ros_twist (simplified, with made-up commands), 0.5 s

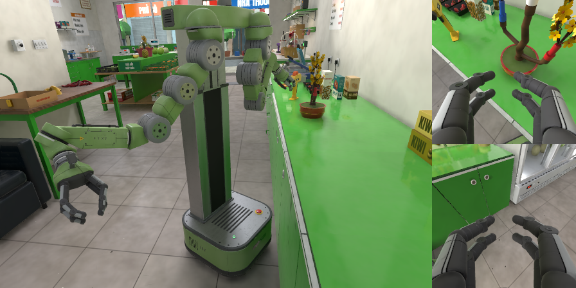R 174 -770 128, 79 -11 -60, -11 -99 3, 30, tips 18 -23 147, 18 22 147, -18 23 146, -18 -23 146. L 89 564 211, 22 69 -69, 93 -37 -7, 31, tips 19 24 146, 18 -23 147, -18 -24 146, -18 23 146. Base. Camera 765 -953 523, -60 69 -39, 77 64 -5

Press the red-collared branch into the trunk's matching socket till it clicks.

right_twist: {linear: {x: 0.000, y: 0.000, z: 0.000}, angular: {x: 0.00, y: 0.00, z: 0.00}}
right_gripper: {position: 0.030}
right_thumb: {thumb_x: 0.000, thumb_y: 0.000, thumb_z: 0.000}
right_index: {index_x: 0.000, index_y: 0.000, index_z: 0.000}
right_middle: {middle_x: 0.000, middle_y: 0.000, middle_z: 0.000}
right_ring: {ring_x: 0.000, ring_y: 0.000, ring_z: 0.000}
left_twist: {linear: {x: -0.077, y: 0.000, z: 0.000}, angular: {x: -0.16, y: 0.21, z: 0.48}}
left_gripper: {position: 0.031}
left_thumb: {thumb_x: 0.000, thumb_y: 0.000, thumb_z: 0.000}
left_index: {index_x: 0.000, index_y: 0.000, index_z: 0.000}
left_middle: {middle_x: 0.000, middle_y: 0.000, middle_z: 0.000}
left_ring: {ring_x: 0.000, ring_y: 0.000, ring_z: 0.000}
cmd_vel: {linear: {x: 0.000, y: 0.000}, angular: {z: 0.000}}
